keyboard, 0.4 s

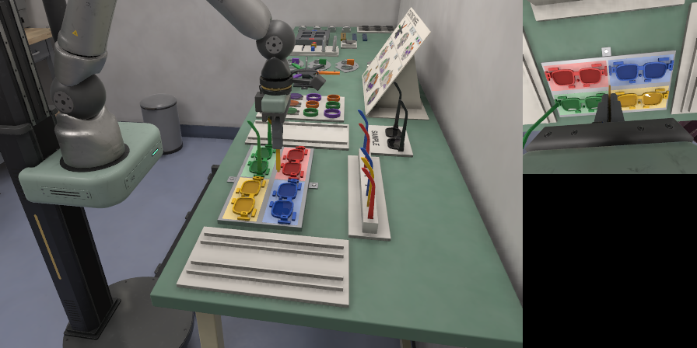R 25 410 820, 1 100 0, -18 0 -98, 3. Camera 522, -1 51 86, 100 3 0

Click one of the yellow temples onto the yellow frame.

> a25 f2 s7 x3
